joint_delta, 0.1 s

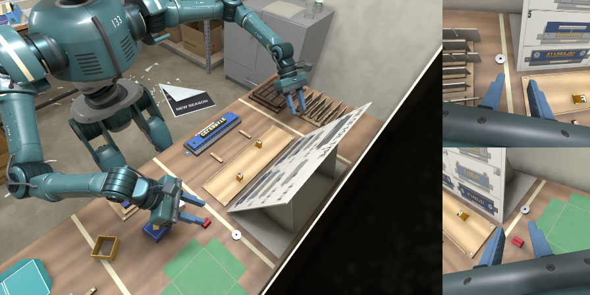R joints 47 27 -37 86 -123 62 -12, 629 -108 961, 55 53 -65, 69 -72 -1, 38. L joints 83 70 -94 84 -87 37 -5, 596 420 955, 63 -20 -75, -30 -96 1, 37. Torso joints 413. Base. Camera 855 -267 1534, -44 47 -76, 73 69 0

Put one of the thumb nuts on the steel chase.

R524436478388460443491500 L487429493395461490568500 B500500500
